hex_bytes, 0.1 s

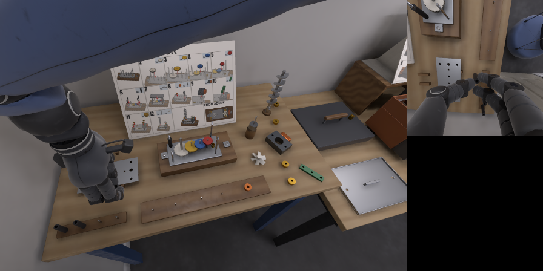R -208 454 184, -1 100 0, 24 0 -97, 0, tips 0 -11 176, 15 14 179, -15 6 176. Base. Camera 588, 3 80 60, 100 -4 0

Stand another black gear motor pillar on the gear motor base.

9247547B4800800800FF6800800800800800800800800800800800800
